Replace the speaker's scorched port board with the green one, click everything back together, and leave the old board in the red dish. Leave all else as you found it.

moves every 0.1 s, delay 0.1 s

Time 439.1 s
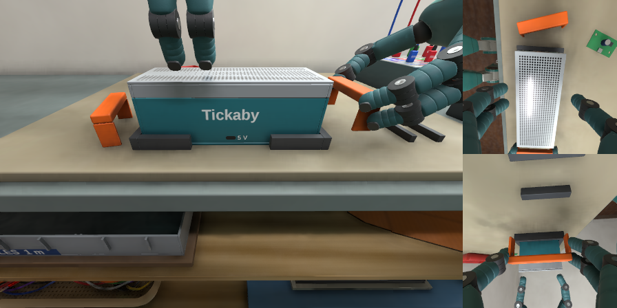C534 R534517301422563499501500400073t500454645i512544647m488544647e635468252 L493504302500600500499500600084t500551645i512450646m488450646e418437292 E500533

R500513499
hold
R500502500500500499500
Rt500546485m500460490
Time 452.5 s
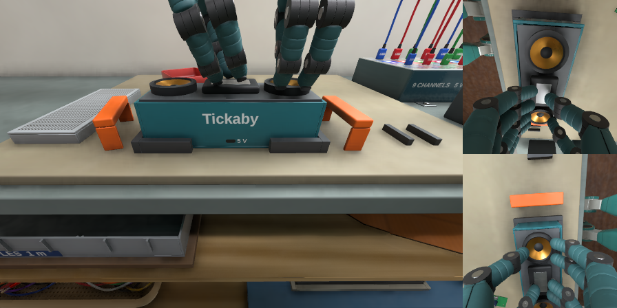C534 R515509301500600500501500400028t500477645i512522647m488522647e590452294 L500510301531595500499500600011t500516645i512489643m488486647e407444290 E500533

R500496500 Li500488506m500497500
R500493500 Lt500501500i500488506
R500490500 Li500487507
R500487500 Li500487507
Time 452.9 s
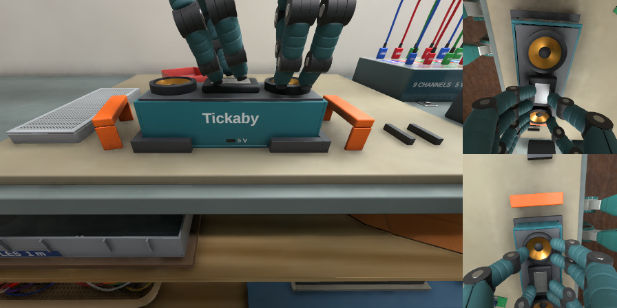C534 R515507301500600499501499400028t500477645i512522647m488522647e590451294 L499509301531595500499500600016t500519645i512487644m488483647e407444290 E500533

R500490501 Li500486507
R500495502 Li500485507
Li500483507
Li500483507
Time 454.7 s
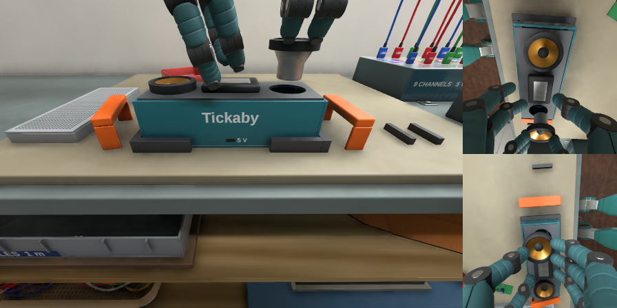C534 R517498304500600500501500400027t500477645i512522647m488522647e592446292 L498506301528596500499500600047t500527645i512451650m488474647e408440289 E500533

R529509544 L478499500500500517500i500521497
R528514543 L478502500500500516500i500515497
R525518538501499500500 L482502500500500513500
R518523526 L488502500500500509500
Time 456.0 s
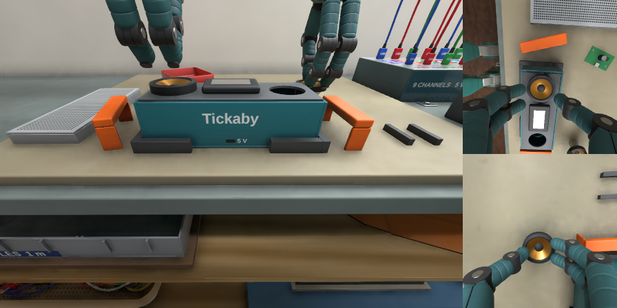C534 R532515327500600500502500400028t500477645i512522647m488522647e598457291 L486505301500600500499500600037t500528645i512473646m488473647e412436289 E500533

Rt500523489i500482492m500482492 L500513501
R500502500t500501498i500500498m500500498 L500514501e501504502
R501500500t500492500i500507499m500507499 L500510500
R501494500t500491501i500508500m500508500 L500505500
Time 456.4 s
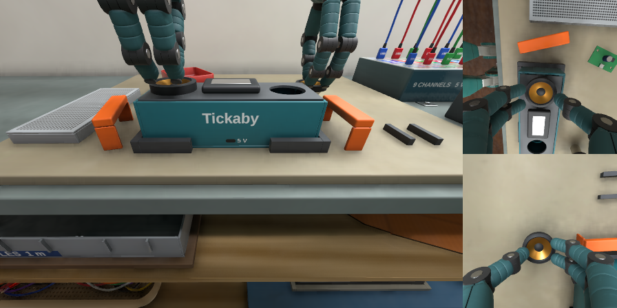C534 R532515327500600500502500400028t500477644i512523646m488522646e598457291 L486509301500600499499501600037t500528645i512473646m488473647e412437290 E500533

R500486500t500491502i500508501m500508501
R499482500t500497501i500503501m500503501
R500483500
R500490500
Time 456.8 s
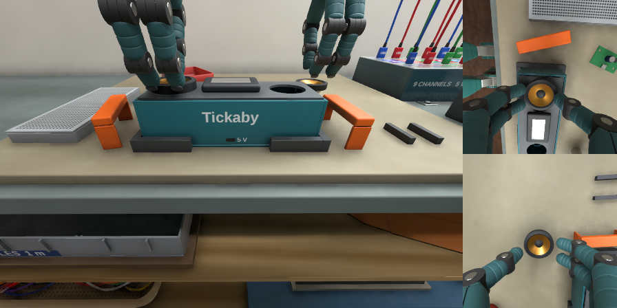C534 R532509327500600500502500400044t500468646i512530647m488530647e598454291 L486510301500600500499500600037t500527645i512473646m488473647e412437290 E500533

R500496500
hold
Lt500500501
hold
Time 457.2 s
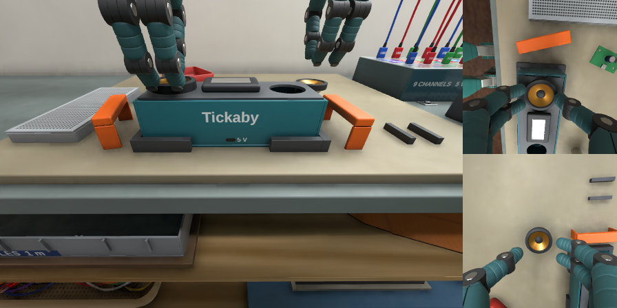C534 R532507327500600500502500400044t500469646i512530647m488530647e598454291 L486510301500600500499500600037t500527646i512473646m488473647e412437290 E500533

hold
hold
R500501499
Lt500501500
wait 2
R489498491500500503500t500509500i500491500m500491500 Lt500494500i500504500m500505500
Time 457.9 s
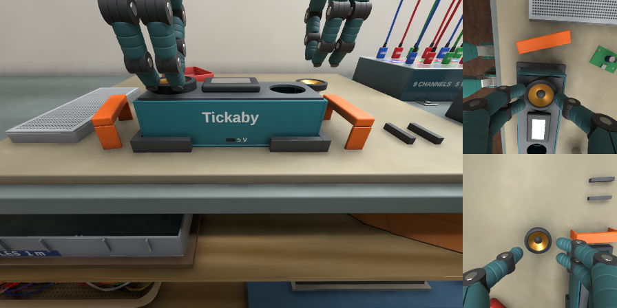C534 R532507327500600500502500400044t500469646i512530647m488530647e598454291 L486510301500600500499500600037t500528646i512473646m488473647e412437290 E500533

R477496480500500507500t500513500i500487500m500487500e499496500
R468495472500500510500t500513500i500487500m500487500e500498500 Lt500494500i500504500m500505500
R464494468500500511500t500506498i500495498m500495498 Lt500493499i500504500m500506500
R461494465500500512500t500520491i500484494m500484494 Lt500494499i500504500
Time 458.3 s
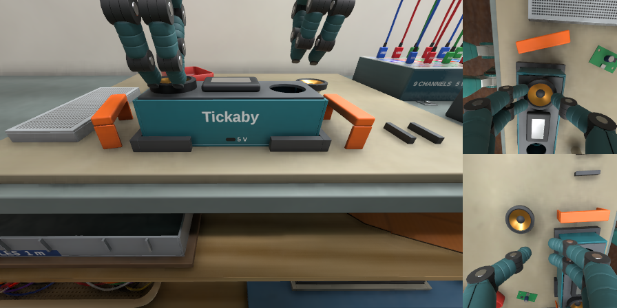C534 R520505316487599500502500400018t500482646i512517647m488517647e598453291 L486509301500600500499500600028t500523646i512477646m488477647e412437290 E500533

R461494466500500512500t500507498i500495499m500495499 Lt500498499i500500501m500501499
R464496469499500512500t500517493i500486496m500486496 L500502500t500482493i500513496m500514495
R469500473499500510500t500492505i500504503m500504503 Lt500466482i500525489m500527488
R481508484499500506500t500491504 Lt500456470i500535482m500537481
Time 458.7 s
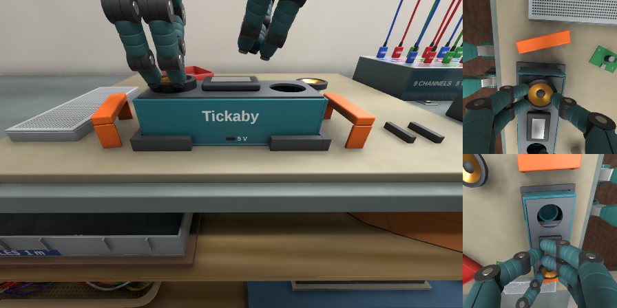C534 R504503302471596500501500400000t500495641i512507644m488507644e595455293 L486509301500600500499500600028t500522646i512478647m488478647e412437290 E500533

R494515494m500507503
R500516500
R500513500 Lt500456471
R501512501i500502501
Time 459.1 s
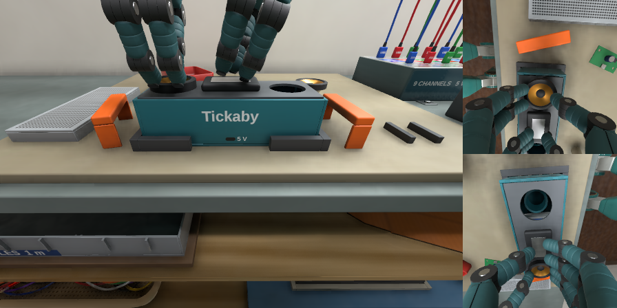C534 R502508301469595499501500400010t500485645i512511644m488513647e594458293 L486510302500600500499500600028t500522646i512478647m488478647e412437290 E500533

Ri500503503
R501510503i500505504
Rt500503499i500504503m500497499
Rt500505498i500501502m500496498
Rt500503499i500502502m500498499 L500499500
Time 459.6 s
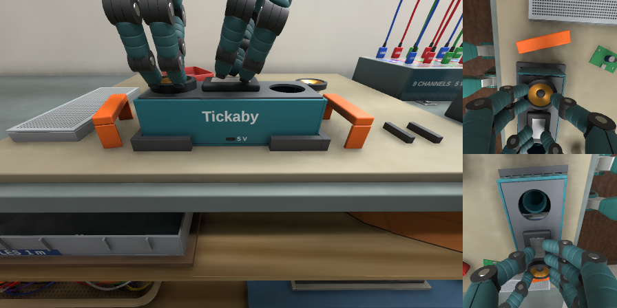C534 R502508301469595499501499400007t500487644i512511643m488511646e594458293 L486510302500600500499500600028t500522646i512478647m488478647e412437290 E500533

Rt500498500i500504503m500503500 L500497500
R502509503501500500500t500494502i500506504m500506501 L500494500
Rt500493502i500506505 L500491500
Rt500493502i500507505 L500488500
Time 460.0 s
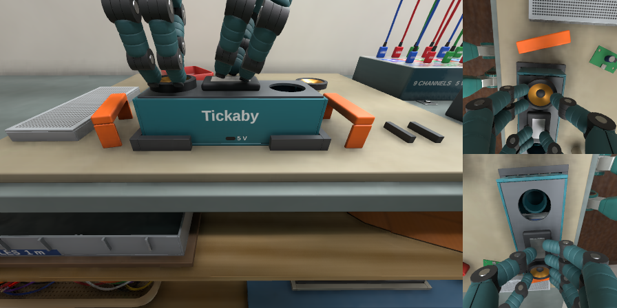C534 R502508301469595499501500400010t500486644i512512643m488515646e595458293 L486508301500600500499500600028t500522646i512477647m488477647e412437290 E500533

Rt500493502i500508506 L500491500
Ri500510506 L500495501
Rt500494502i500512507
Rt500495502i500513507
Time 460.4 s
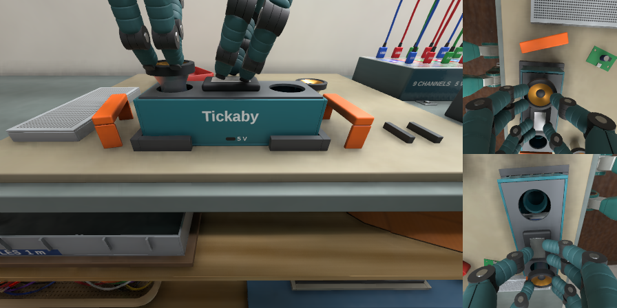C534 R502508301469595500501500400014t500482645i512511643m488516646e595458293 L486505301500600500499500600028t500522646i512477647m488477647e412435290 E500533

R501510502t500495502i500514507
Rt500491501i500520507m500505500 L500498501
Rt500495499i500524506m500507500 L500489501
R501509501t500498499i500526506 L500480504500502500500
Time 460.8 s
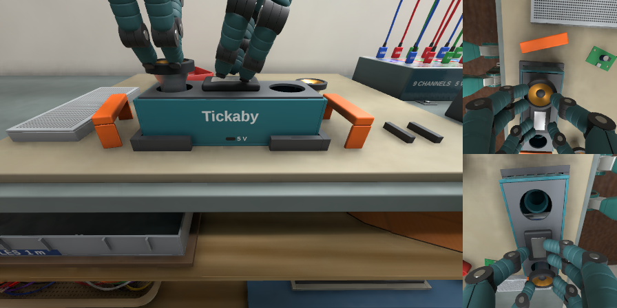C534 R502507301469595500501500400025t500475646i512514644m488520646e594458293 L486504301500600500499500600028t500522646i512477647m488477647e412435289 E500533

R501500500500500499500i500527506 L502482516500510500500
R500492498500500498500i500528506 L504491528500520500500
R498490498500500493500i500525504 L506500538500527501500
R497491500500500488500i500496499 L507506545501531501500e517510510
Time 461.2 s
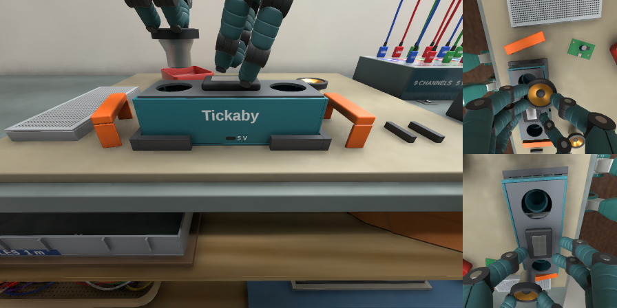C534 R502505301474597500501500400040t500475646i512540650m488523646e592455294 L487499312500600499524501597028t500522646i512477647m488477647e415436291 E500533

R495495500500500485500i500485497 L507509547501533500500
R495496500500500484500i500484497 L506511546500532500500
R496497499500500486500 L505516537500526500500
R497498499501500490500i500496499 L504521525501518500500
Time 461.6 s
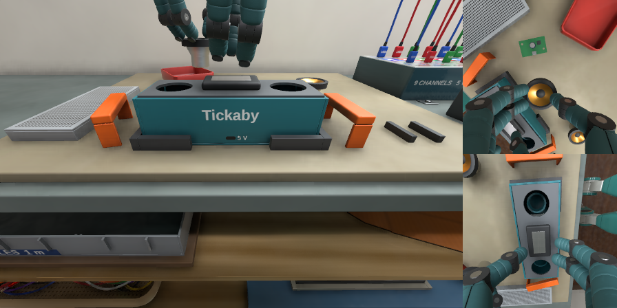C534 R501503301496600500501500400032t500475646i512526647m488523646e578449298 L490504330500600499563501577028t500522646i512477647m488477647e423442295 E500533

R499499499501500495500 L503525513501510500500
L501526504
L500523501
L500517500
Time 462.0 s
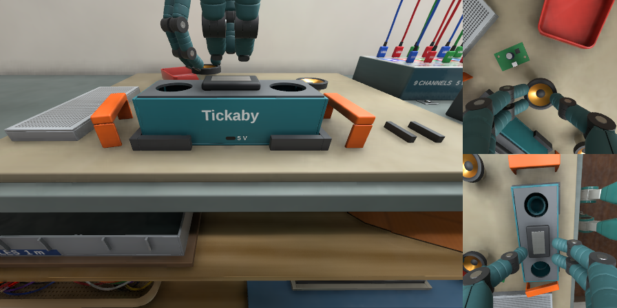C534 R501502300500600501501501400032t500475646i512524647m488523646e576448298 L490514334499600499570501571028t500522646i512477647m488477647e425448297 E500533

L500509499
hold
hold
hold
R500508501499500500500 L500501500t500459475i500532485m500533484
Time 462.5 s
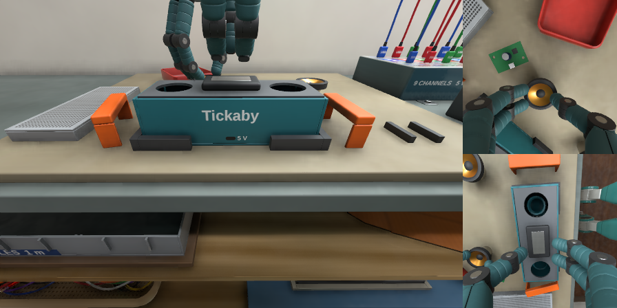C534 R501502300500600501501501400032t500475646i512524647m488523646e576448298 L490516333500600500570500571028t500522646i512477647m488477647e425449297 E500533

R500515501 Lt500476489i500518493m500519493
R500515501 L500500500t500499498i500500498m500500498
R500510500 L500499500t500508500i500493500m500493500
R500506499 L500493500t500510500i500492500m500492500
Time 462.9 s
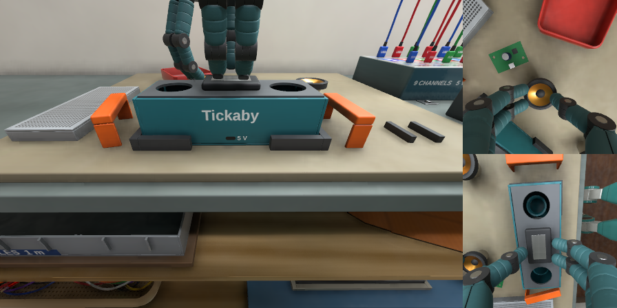C534 R501507301500600500501500400032t500475646i512524647m488523646e576451298 L490516333499600500570501571028t500522645i512477646m488477646e425449297 E500533

L500486500
L500482500t500504500i500497500m500497500
L500483500t500501500
L500489500t500499500i500501500m500501500
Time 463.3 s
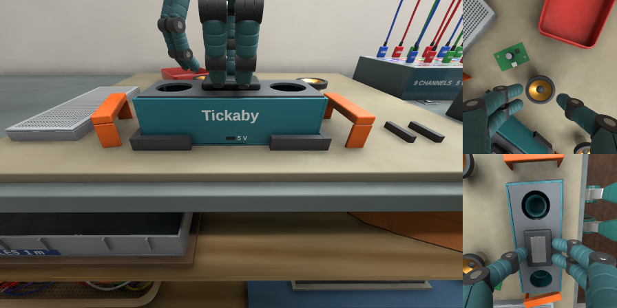C534 R501508301500600500501500400032t500475646i512524647m488523646e576452299 L490510333500600500570500572044t500531645i512470647m488470647e425445296 E500533

Rt500501499
hold
hold
Ri500495500m500496500
Rt500499500i500487499m500489500
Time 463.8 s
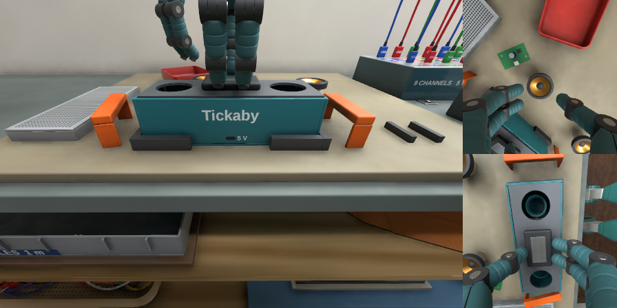C534 R501508301500600500501500400031t500475645i512524647m488523646e576452299 L490508333500600500570501572043t500531645i512471647m488471647e425445296 E500533

Rm500489500
Rt500503500i500499499m500500499
R500501502t500509498i500497498m500498498
Rt500510498i500497498m500498498
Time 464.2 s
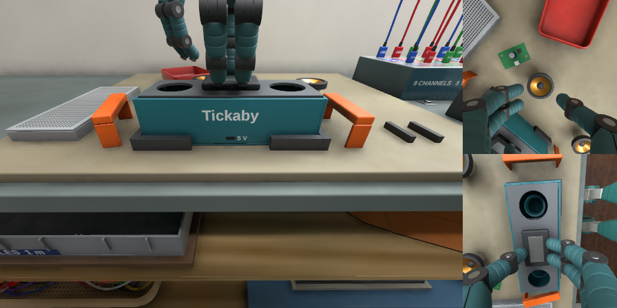C534 R501508300500600500501500400024t500476645i512517646m488517646e576451299 L490508333500600500570500572043t500531645i512471647m488471647e425445297 E500533

Rt500508498m500496499
Rt500506499i500495499
Rt500507498i500494498m500495498
Rt500508498i500493498m500494498 Lt500504500i500496500m500495500
Rt500509497m500493498 Lt500513500i500487500m500487500
Ri500492498 L500499500t500513500i500486500m500486500
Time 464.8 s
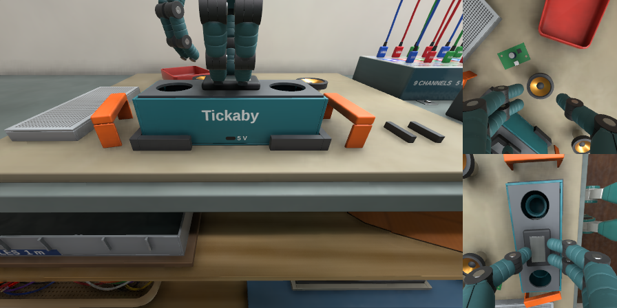C534 R501508301500600500501500400020t500480645i512518646m488518646e576451299 L490508333500600500570501572047t500533645i512469647m488469647e425445296 E500533

Rt500510496i500491497m500492497 Li500490500
R500500500 L498498499t500504500
R502491502t500512496i500490497m500491497 L489496491500498500500
R505483506500499500500t500513495i500489496m500490496 L477492482500495500500
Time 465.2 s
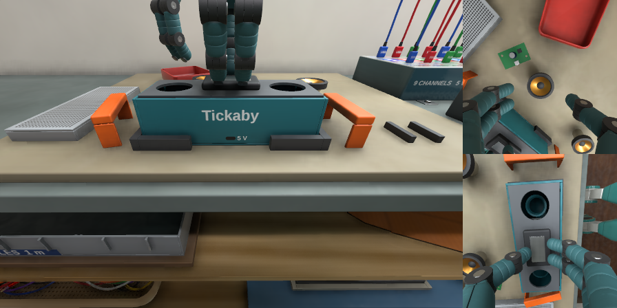C534 R501508301500600500501500400020t500480645i512517646m488518646e576451298 L489508333500600500570501572070t500544645i512457647m488457647e422444296 E500533

R515486518500497500500 L468488474501493500500
R525496530500495500500e520497494 L462486469500492500500e458485479
R532503538500495500500 L461485468500492500500
R534503540500494500500 L460484468500492500500
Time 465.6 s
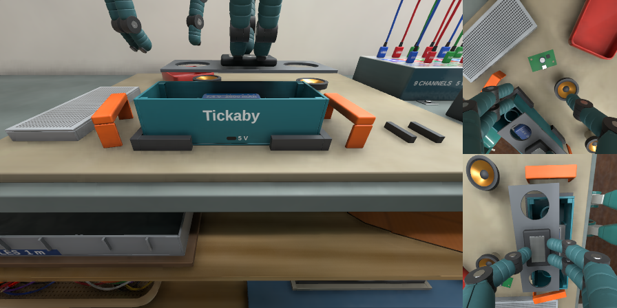C534 R508504310500600499506499400020t500480645i512517646m488518646e584450296 L475503321500600501562500579070t500544645i512457647m488456647e405439287 E500533

R534504539500494499500 L460485468499492500500
R533503539501494499500 L461485469499492500500
R533504539501494500500 L467488473499493501500
R534504540501494500500 L475490480499495501500
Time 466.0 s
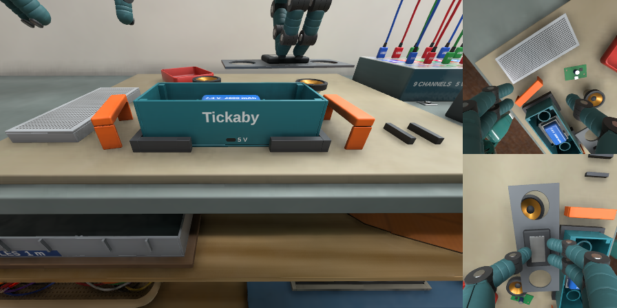C534 R523505327500600499515499401020t500480645i512517646m488518646e590452294 L459496308500600501552499585070t500544645i512457647m488456647e389436274 E500533

R534503540501494500500 L487495489
R533505539501494500500 L496498497500499500500
R531511536501495499500 L500500500
R527517531500495499500
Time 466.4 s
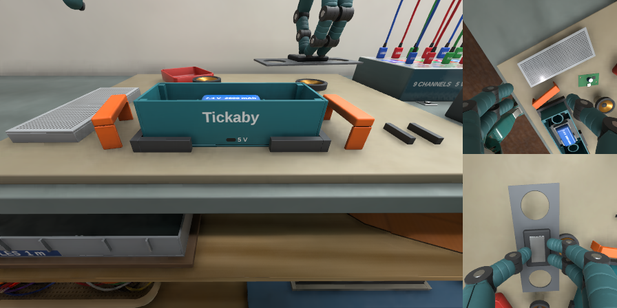C534 R537507344500600500523500403020t500480645i512517646m488518646e592454294 L454494304500600500549500587070t500544645i512457647m488456647e386435270 E500533

R515523519
R505526507501499500500
R500517500
hold
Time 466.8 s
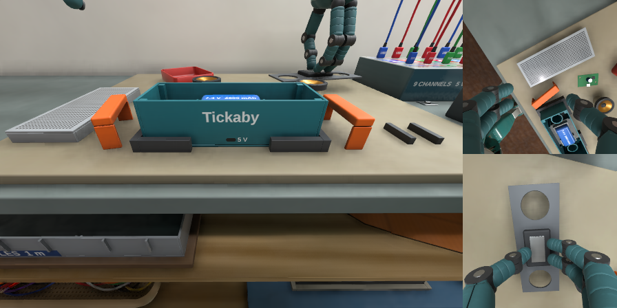C534 R542517351500600500527500404020t500480645i512517646m488518646e592459294 L454494304500600500549500587070t500544645i512457647m488456647e386435270 E500533

hold
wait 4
R500499500
hold
hold
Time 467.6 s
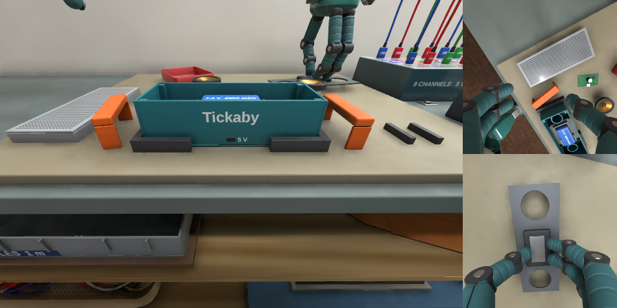C534 R542517350500600500527500404020t500480645i512517646m488518646e592459294 L454494304500600500549500587070t500544645i512457647m488456647e386435271 E500533

hold
R500504500 L514505500500509500500
R500509500 L530511499500519500500e521501521
R500511500 L542516498500527500500e531503529
R500508501 L548517498500531500500e537505531
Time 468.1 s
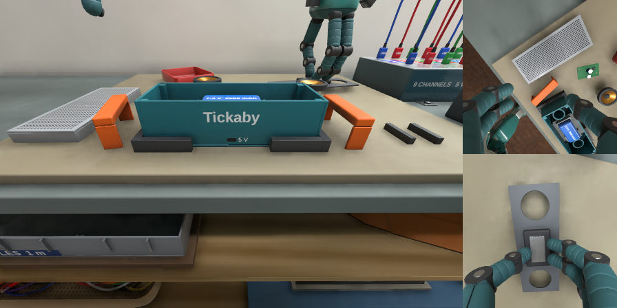C534 R542519351500600500527500404020t500480645i512517646m488518646e592460294 L462497304500600500564500577070t500544645i512457647m488456647e394436278 E500533

R500505500 L550518498500533500500e542510532
L551518498500533500500e544512530
L551518498500533500500e545512526
L549519498500532500500
